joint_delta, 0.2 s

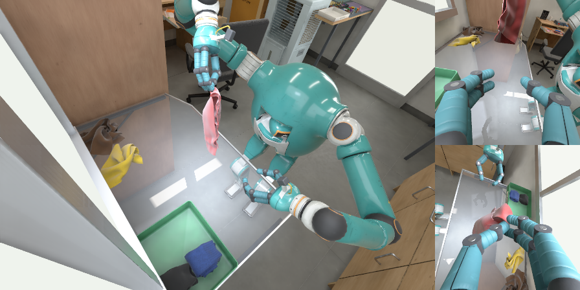R joints 146 83 -68 106 123 -76 55, 459 -106 1222, 36 56 -74, 88 4 46, 0, tips 0 -5 144, 12 6 146, -12 -1 145. L joints 64 67 -11 108 -51 74 -130, 459 126 1020, -9 -91 -41, -99 4 12, 44, tips 0 31 146, 12 -30 146, -12 -30 146. Torso joints 378. Base. Camera 814 228 1574, -50 -38 -78, -71 69 12

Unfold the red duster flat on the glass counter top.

R487499516486513484412500t500520489i500483492m500488493 L480481512504506476477501t500500500i500500500m500500500 B500500500
